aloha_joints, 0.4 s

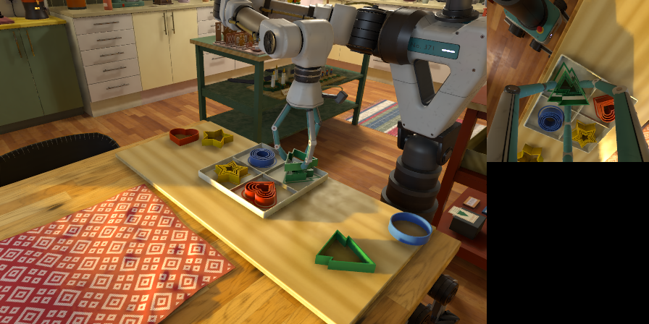R joints 115 52 -103 131 -84 83 -109, 373 -135 72, 0 0 -100, 99 12 1, 54, tips 0 -33 199, 29 17 199, -29 16 199. Torso joints 216. Base. Camera 946 400 503, -52 -70 -50, -81 59 1
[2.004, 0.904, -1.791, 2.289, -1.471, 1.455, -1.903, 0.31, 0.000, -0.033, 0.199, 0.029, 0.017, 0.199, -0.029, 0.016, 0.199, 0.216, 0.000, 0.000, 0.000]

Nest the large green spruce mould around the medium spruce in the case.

[1.988, 0.908, -1.799, 2.291, -1.488, 1.444, -1.908, 0.22, 0.000, -0.027, 0.198, 0.021, 0.012, 0.198, -0.021, 0.012, 0.198, 0.216, 0.000, 0.000, 0.000]
